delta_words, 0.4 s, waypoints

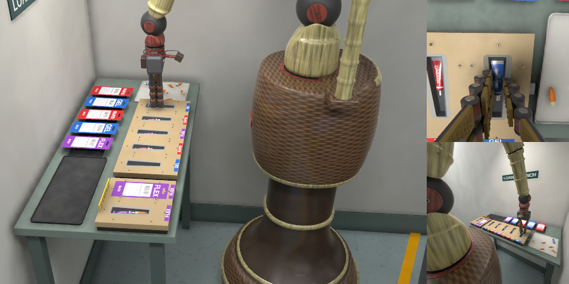R -170 821 1516, 1 100 0, -1 0 100, 14. Camera 871, 2 54 84, 100 -3 0

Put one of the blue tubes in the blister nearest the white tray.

R up 1 cw 1 open 15
